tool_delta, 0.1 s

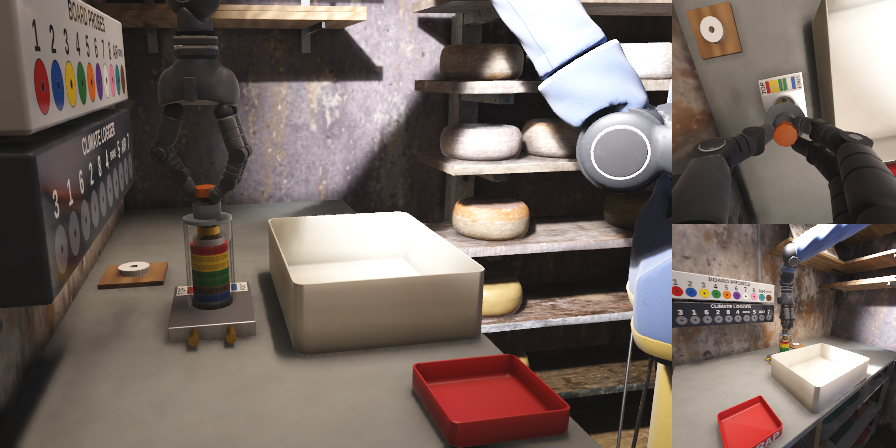R -190 159 869, 0 100 1, 100 0 -5, 21, tips 0 -23 177, 15 20 177, -15 21 178. Base. Camera 1222, 0 24 97, 100 1 0

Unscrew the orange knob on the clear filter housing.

R498501499500499450485t500512495i500493498m500491497 B500500500
